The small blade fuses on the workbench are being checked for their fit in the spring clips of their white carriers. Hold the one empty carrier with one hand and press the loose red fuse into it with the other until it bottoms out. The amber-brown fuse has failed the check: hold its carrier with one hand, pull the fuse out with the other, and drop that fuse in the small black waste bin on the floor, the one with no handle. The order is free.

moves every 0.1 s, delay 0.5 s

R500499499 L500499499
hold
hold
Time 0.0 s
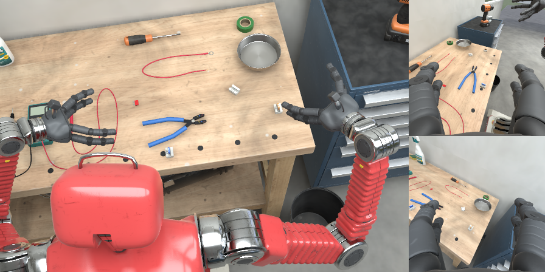C561 R556757420452533581577472557126t518426647i518574647m482574647r482426647e575810336 L418768412582538544549495413126t518574647i518426647m482426647r482574647e338813351

hold
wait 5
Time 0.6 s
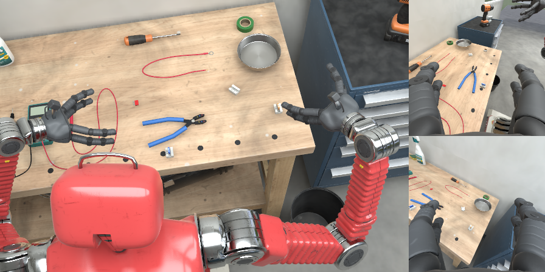C561 R556757420452533581577472557126t518426647i518574647m482574647r482426647e575810335 L418768412582538544549495413126t518574647i518426647m482426647r482574647e338813351

R499499500 L500498500
R490503503499498498500t500504500i500496500m500496500r500504500 L499497500501500502500t500496500i500504500m500504500r500496500
R480508506498496497500t500507500i500493500m500493500r500507500 L498496501503501504500t500493500i500508500m500508500r500492500
R468514510496494495500t500510500i500490500m500490500r500510500 L497495502505502506500t500490500i500510500m500510500r500490500
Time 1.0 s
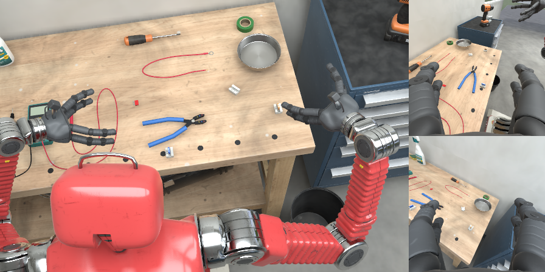C561 R556757420452533581577472557126t518426647i518574647m482574647r482426647e575810335 L418768412582538544549495413126t518574647i518426647m482426647r482574647e338813351

R459517513495493493500t500510500i500490500m500490500r500510500 L497494503505502508500t500490500i500510500m500510500r500490500
R454519515494491492500t500509500i500490500m500490500r500510500 L497493503506502509500t500491500i500510500m500510500r500490500
R452521515494491492500t500506500i500490500m500490500r500510500 L496492503506502509500t500493500i500511500m500511500r500489500
R453521515494491492500t500505500i500489500m500489500r500511500 L496493502506502509500t500495500i500511500m500511500r500489500
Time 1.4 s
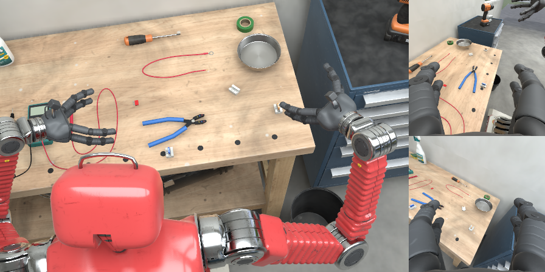C561 R553758421451534580576471559126t518429647i518571647m482571647r482429647e575810336 L417768412581539544549497413126t518572647i518428647m482428647r482572647e338812351

R452520515495491492500t500505500i500489500m500489500r500511500 L496493502506502509500t500495500i500511500m500511500r500489500
R452520515495491493500t500507499i500489498m500489498r500511498 L496493503507502509500t500494500i500511500m500511500r500489500
R453520515494491493500t500508500i500489494m500489494r500511494e508471528 L496493503506502509500t500493500i500511500m500511500r500489500
R456518514494492493500t500508500i500489490m500489490r500511490e504472532 L496493502506502508500t500492500i500512500m500512500r500488500
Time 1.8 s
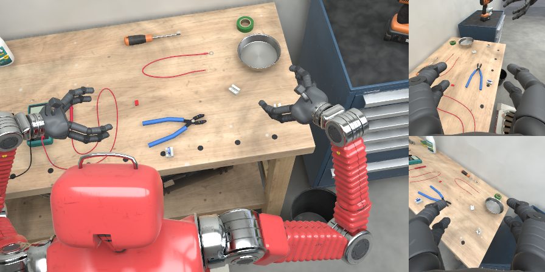C561 R536766427447545571566469569101t518441647i518559647m482559647r482441647e577806338 L416766414578544545546510412102t518559647i518441647m482441647r482559647e336807355

R459517513495492493500t500508497i500490486m500490486r500510486e497479535 L497493502505501507500t500491500i500512500m500512500r500488500
R459517513496492494500t500509494i500490489m500490489r500510489e482498541 L497494502505501508500t500491500i500512500m500512500r500488500
R456518514495492494500t500509491i500490494m500490494r500510494e470510547 L497493502506502508500t500491500i500512500m500512500r500488500
R452519515494491493500t500509488i500490498m500490498r500510498e461513550 L496493503506502509500t500491500i500512500m500512500r500488500
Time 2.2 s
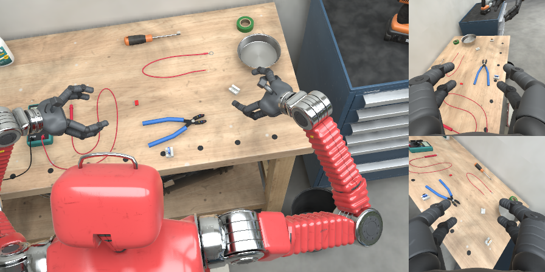C561 R516776434444557560553469579080t518449647i518545646m482545646r482455646e582797345 L414764415573549548541524412081t518552647i518455647m482455647r482545647e333802358

R453519515495491492500t500509489i500494499m500494499r500506499e459510545 L496493502506502509500t500490500i500512500m500512500r500488500
R452520515495491492500t500509493i500496499m500496499r500504499e455509543 L497493501506502509500t500490500i500512500m500512500r500488500
R452521515494491493500t500507498i500498500m500498500r500502500 L497492502507502509500t500489500i500506500m500506500r500494500
R451520515494491493500t500506500 L496493503506502509500t500489500i500505500m500505500r500495500
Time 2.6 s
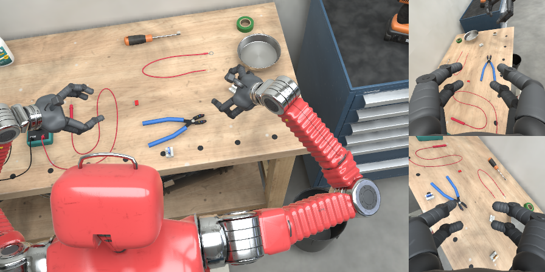C561 R499784440444567549541471587055t518460642i518531632m482531632r482469632e581789359 L413762416568553550536535414057t518541647i518468647m482468647r482532647e332797361

R451520515495491492500t500502501 L496493502506502509500t500489500
R452520515495492492500t500503500 L496493502506502509500t500496499i500506498m500506498r500494498
R453520515495492492500 L497493502507502509500t500487495i500520491m500520491r500480491
R452520515495492492500 L497493502506502509500t500497500i500499500m500499500r500501500
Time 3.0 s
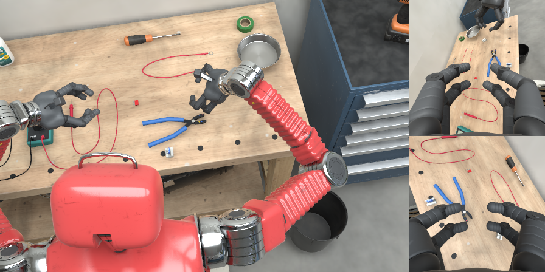C561 R480793447446577535526475593036t518471631i518523630m482523630r482477630e565794380 L411760418563556553529547416031t518529647i518482647m482482647r482518647e331792363

R451520515495491492500e445493521 L496493502506502509500t500496499i500503499m500503499r500497499
R452520515495491493500 L496492502506502508500t500502502i500489504m500492503r500508503
R451521514494491493500 L497493502507503509500t500501501i500494502
R454520514495492493500 L497493502506502509500
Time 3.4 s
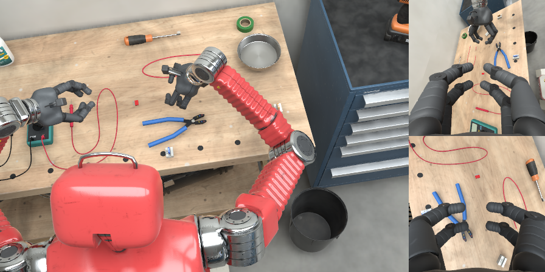C561 R462802453451584523513481597031t518475631i518522631m482522631r482478631e546794394 L409757419558559557521556420016t518518647i518486647m482486647r482514647e330787365

R458520513496493493500 L496494501505502508500
R463520512497494494500 L497493501505502507500
R472522509497495496500 L498494501505501506500
R480524506498497497500 L498495501504501506500
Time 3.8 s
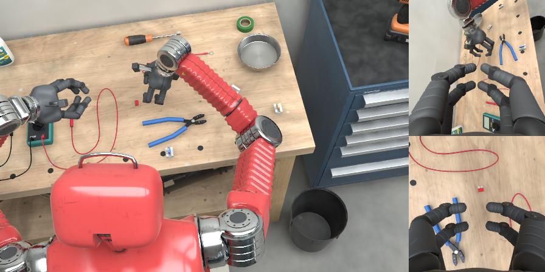C561 R440812461459591508497490599029t518477631i518522631m482522631r482478631e524790404 L408755421552560561510567426008t518514646i518490645m482489645r482511645e329783367

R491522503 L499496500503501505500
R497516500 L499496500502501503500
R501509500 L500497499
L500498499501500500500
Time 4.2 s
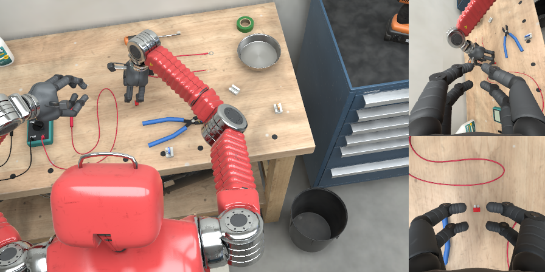C561 R424821466468595497486499599029t518477631i518522631m482522631r482478631e500781409 L406753422547560564500573432012t518514646i518486646m482486646r482514646e328779368

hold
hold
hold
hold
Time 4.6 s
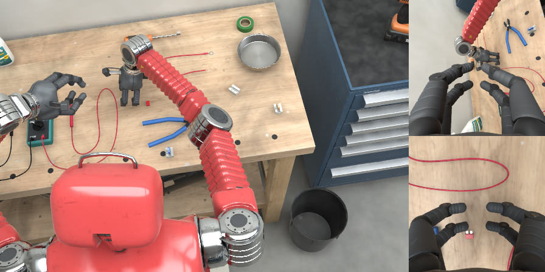C561 R420830468470595495484500599029t518477631i518522631m482522631r482478631e490780408 L405752423544560566495576435012t518514646i518486646m482486647r482514647e327777368

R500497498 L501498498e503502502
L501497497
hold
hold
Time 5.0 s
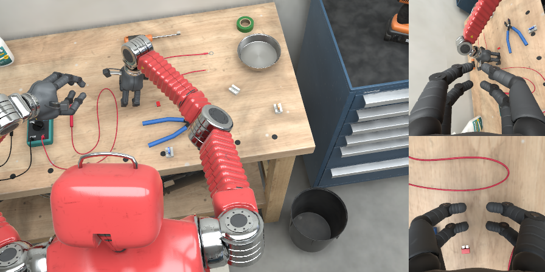C561 R420830468470595495484500599029t518477631i518522631m482522631r482478631e490780408 L405752423544560567495576435012t518514646i518486646m482486647r482514647e327777368

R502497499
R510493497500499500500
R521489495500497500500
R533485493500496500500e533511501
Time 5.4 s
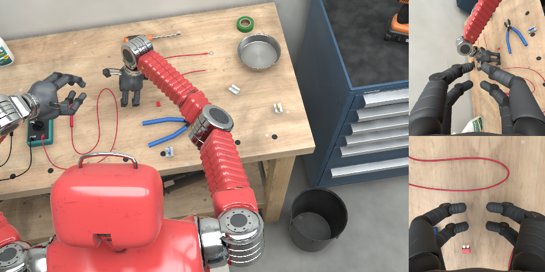C561 R420830468470595495484500599029t518477631i518522631m482522631r482478631e491780408 L406751423544560567495576435012t518514646i518486646m482486647r482514647e328778369

R540483492500496500500
R537492492500496500500
R527504494
R514514496499498500500
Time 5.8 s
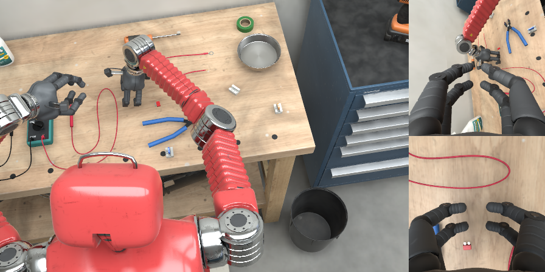C561 R421829467470595495484500599029t518477631i518522631m482522631r482478631e493781408 L405751423544560567495576435012t518514646i518486646m482486647r482514647e328778369

R504514499
R500509499
R500502499
hold
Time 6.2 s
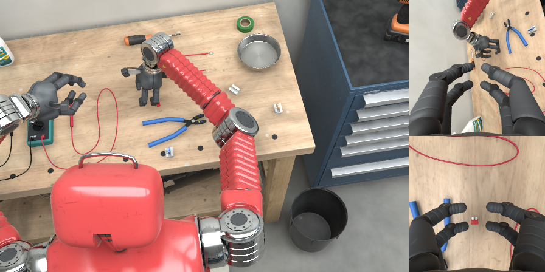C561 R437825464470595494478499598029t518477631i518522631m482522631r482478631e507785408 L406751422544560567495576435012t518514646i518486646m482486647r482514647e328778369

hold
R500504499500501500500
R500510499
R501514499
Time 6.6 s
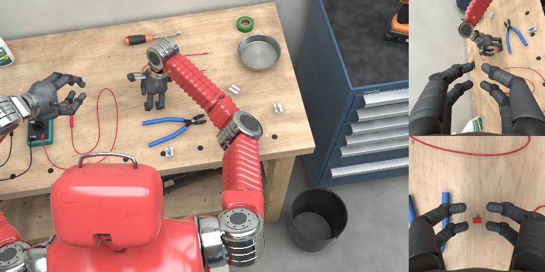C561 R439830463470595493477500597029t518477631i518522631m482522631r482478631e510788407 L405751423544560567495576435012t518514646i518486646m482486647r482514647e328778369

R500512500
R500509499
R500507499
R500505499
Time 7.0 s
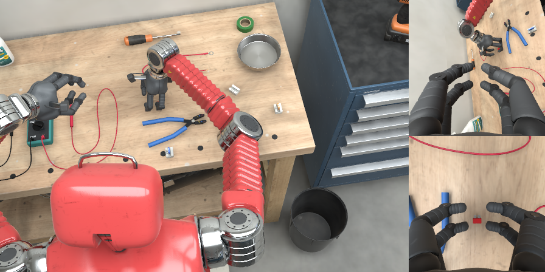C561 R439831463470595493478500597029t518477631i518522631m482522631r482478631e510788407 L405751422544560567495576435012t518514646i518486646m482486647r482514647e328778369

R500503499
hold
R500500499500501500500
hold
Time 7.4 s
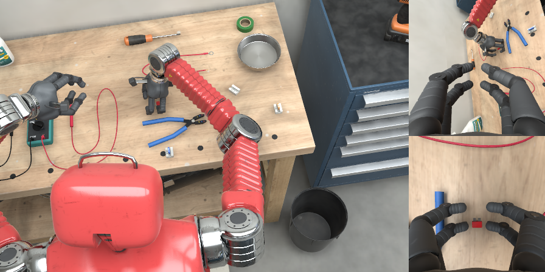C561 R439837463470595493478500597029t518477631i518522631m482522631r482478631e510790406 L405751422544560567495576435012t518514646i518486646m482486647r482514647e328778369

hold
Rt500501500i500498500m500498500r500502500
Rt500505500i500495500m500495500r500505500
R500499499i500495500
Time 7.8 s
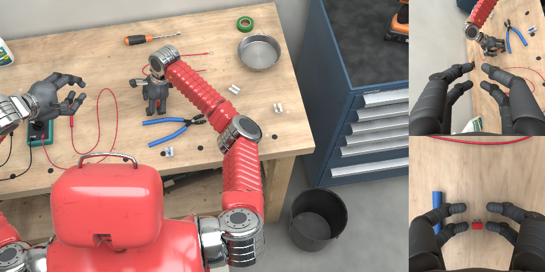C561 R439838463470595493478500597029t518477631i518522631m482522631r482478631e510791406 L405751422544560567495576435012t518514646i518486646m482486647r482514647e328778369

Rt500504500i500495500m500495500r500505500
Rt500503500i500495500m500495501r500505501
Rt500503500i500495500
Rt500503499i500495499m500495500r500505500
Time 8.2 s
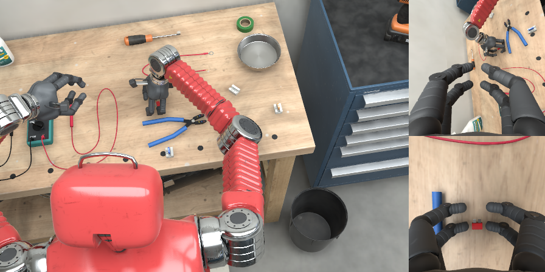C561 R439838463470595493479500598028t518477631i518522631m482522630r482479630e510791405 L405751422544560567495576435012t518514646i518486646m482486647r482514647e328778369

Rt500504500i500495500m500501500r500499500
Rt500504500i500495500
Rt500504500i500495500
Rt500504500i500495500
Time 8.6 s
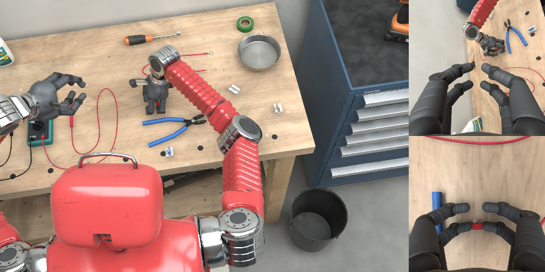C561 R439838463470595493479500598018t518482631i518516631m482516630r482484630e510791405 L405751422544560567495576435012t518514646i518486646m482486647r482514647e328778369

Rt500504500i500495500
Rt500504500
Rt500504500
Rt500504500
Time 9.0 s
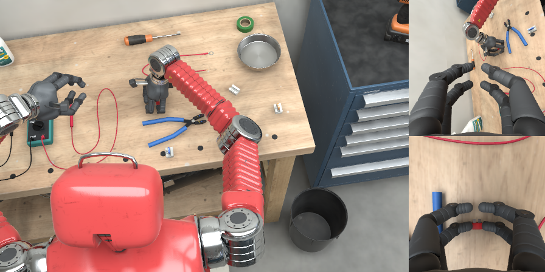C561 R439838463470595493479500598007t518487631i518510631m482516631r482484631e510791405 L405751422544560567495576435012t518514646i518486646m482486647r482514647e328778369

Rt500500499i500498499m500499500r500501500
Rt500500498i500496497m500497498r500504498
hold
Rt500502499i500495498m500496499
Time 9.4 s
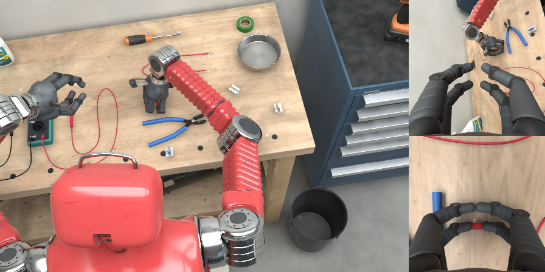C561 R439838463470595493479500598000t518492631i518505631m482516631r482484631e510791405 L405751422544560567495576435012t518514646i518486646m482486647r482514647e328778369

R501499500t500502499r500503499
R501500500
hold
R500500499
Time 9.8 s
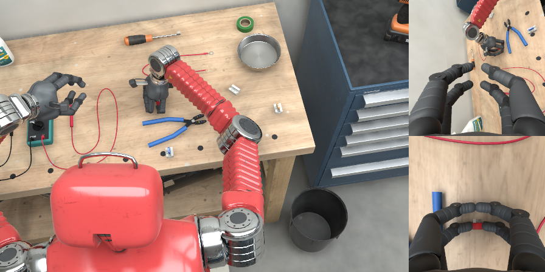C561 R439838463470595493479500598000t518492631i518505631m482516630r482485630e510791405 L405751422544560567495576435012t518514646i518486646m482486647r482514647e328778369

hold
R500499499i500497498
hold
hold
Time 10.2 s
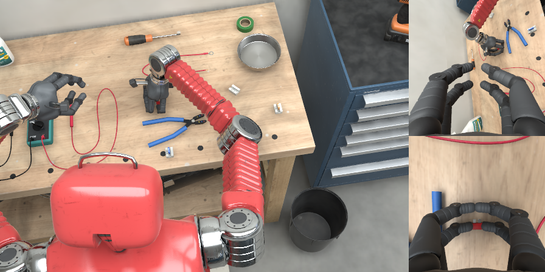C561 R439838463470595493478500598000t518492631i518504631m482515630r482485630e510791406 L405751422544560567495576435012t518514646i518486646m482486647r482514647e328778369

R500500499t500501499
Ri500498498
hold
R500499499
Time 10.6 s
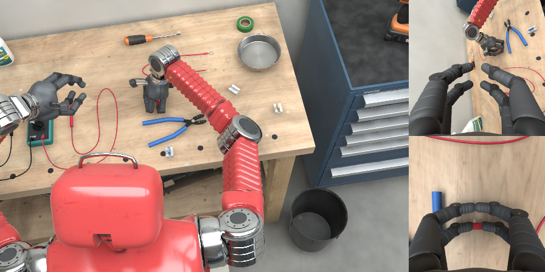C561 R439838463470595493479500598000t518492631i518504631m482515630r482485630e510791406 L405751422544560567495576435012t518514646i518486646m482486647r482514647e328778369

hold
hold
hold
R500500499
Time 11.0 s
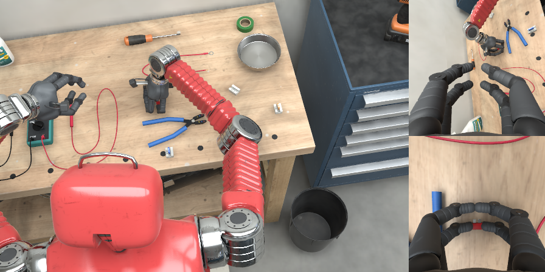C561 R439838463470595493479500598000t518491631i518504630m482515630r482485630e510791406 L405751422544560567495576435012t518514646i518486646m482486647r482514647e328778369

hold
hold
R500499499
hold
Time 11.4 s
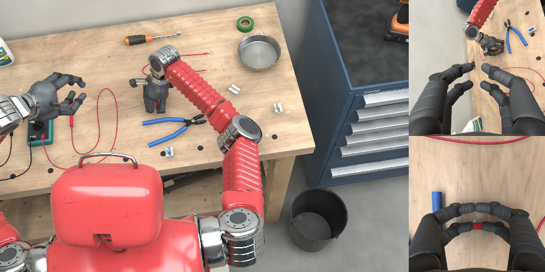C561 R439838463470595493479500598000t518491630i518504630m482515630r482485630e510791406 L405751422544560567495576435012t518514646i518486646m482486647r482514647e328778369

hold
hold
hold
hold
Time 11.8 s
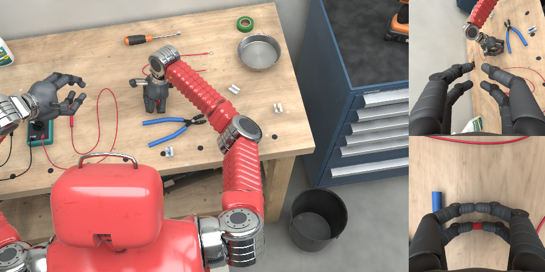C561 R439838463470595493479500598000t518491630i518504630m482515630r482485630e510791406 L405751422544560567495576435012t518514646i518486646m482486647r482514647e328778369

R500500499
hold
hold
R500499499
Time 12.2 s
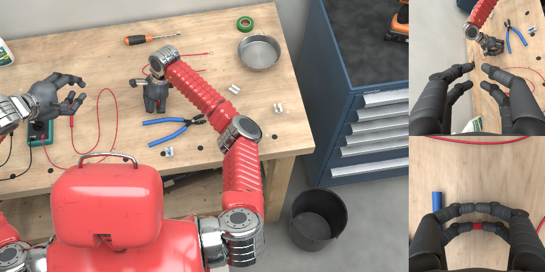C561 R439838463470595493479500598000t518491630i518504630m482515630r482485630e510791406 L405751422544560567495576435012t518514646i518486646m482486647r482514647e328778369

hold
hold
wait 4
R500500499
hold
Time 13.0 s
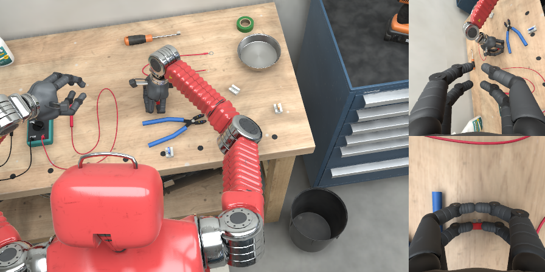C561 R439838463470595493479500598000t518491630i518504630m482515630r482485630e510791406 L405751422544560567495576435012t518514646i518486646m482486647r482514647e328778369

hold
R500495499
R500492499
R500489500
R500488500t500501499
R500488499
R501490499
R501493499
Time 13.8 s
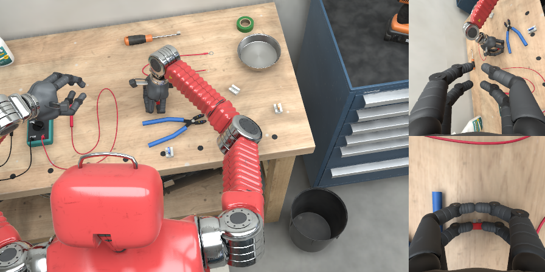C561 R439838463470595493479500598000t518491630i518504630m482515630r482485630e510791406 L405751422544560567495576435012t518514646i518486646m482486647r482514647e328778369

hold
hold
hold
R500492500 L501501500500500501500
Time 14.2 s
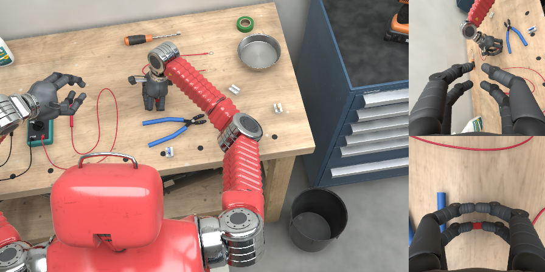C561 R439834463470595493479500598000t518491630i518504630m482515631r482485630e511789406 L405751422544560567495576435012t518514646i518486646m482486647r482514647e328778369

R500485499 L502503500501501502500
R499476499 L503506501501501503500
R499472498499502500500 L503508501502501503500
R496471498496508501500 L505512502502502505500
R493475497492513501500 L506515503502503506500
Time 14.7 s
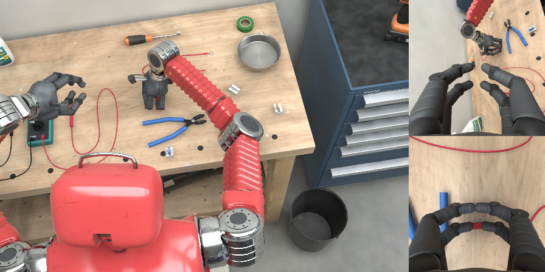C561 R439832463470595493479500598000t518491630i518504630m482515631r482485630e511788407 L405751422544560567495576435012t518514646i518486646m482486647r482514647e328778369

R491482497491516501500 L507516504503503506500
R491486497490517501500 L507517505503503506500
R491489496490517501500 L507517504503502507500
R491489497491517501500e491501499 L507517504503502507500
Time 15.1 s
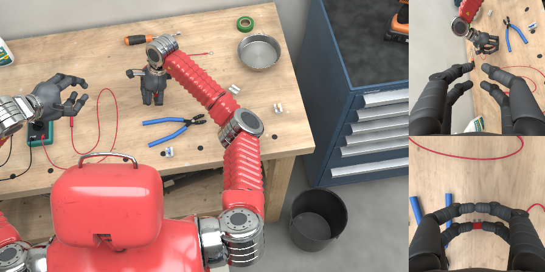C561 R439826463470595493479500598000t518491630i518504630m482515631r482485630e511785408 L406754423543561567492576436012t518514646i518486646m482486647r482514647e328779368

R491490497491517501500 L507517504503503506500
R491491496491516501500 L506517504503503506500
R492490496491516501500 L506516504503503507500
R492489497491516502500 L507517504503503507500e505509500
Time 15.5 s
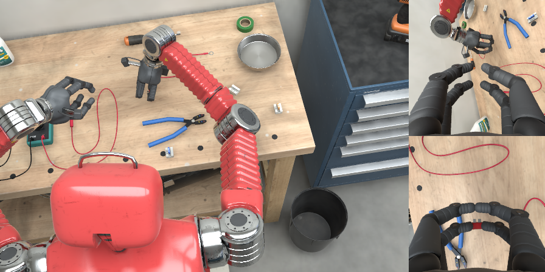C561 R436816462466593489501512599000t518491630i518504630m482515631r482485630e508782409 L409761425540561568482578440012t518514646i518486646m482486647r482514647e329781368

R491490496491517502500 L508518504503503506500
R491491496491517501500 L507518505503502506500
R491490496491517501500 L507518506503502506500
R491489497491517501500 L508517507502502506500
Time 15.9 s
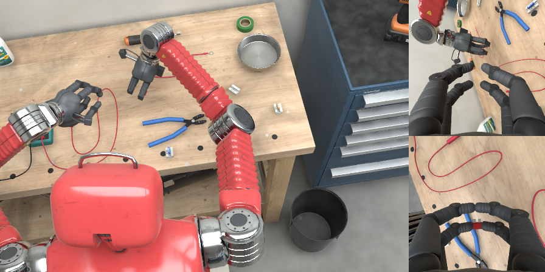C561 R432813461461591485524526594000t518491630i518504630m482515631r482485630e505782409 L412769427537562569473578444012t518514646i518486646m482486647r482514647e330784367

R491490497491516501500 L507517507502502506500
R491489496491516501500 L507517508502502505500
R491490496491517501500 L507517509502502504500
R491490496491517502500 L507515510502502503500
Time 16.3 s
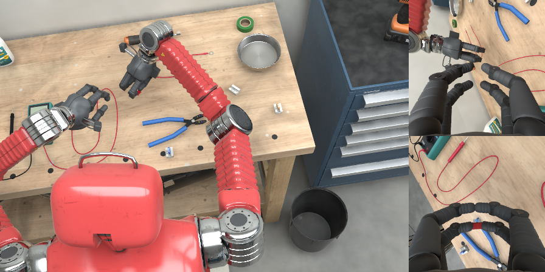C561 R428809460455588483544538581000t518491630i518504630m482515631r482485630e503782409 L414777430534562570464578449012t518514646i518486646m482486647r482514647e331788367

R492490496491516502500e496506497 L507514513501501502500
R493491496492514501500e496506497 L506513514e509509502
R494493497494511500500 L506511513e508508502
R496495498496508500500 L505509510e503500503
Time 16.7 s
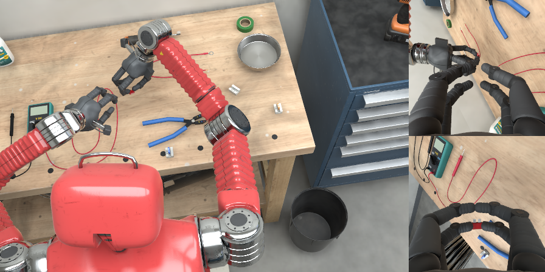C561 R424805459450585483561548563000t518491630i518504630m482515631r482485630e502782409 L417785433531562572456576453012t518514646i518486646m482486647r482514647e333790367

R498495499498505501500 L504506508e498493503
L502505506e497493502
R500498499t500502499 L502502504
L502501503
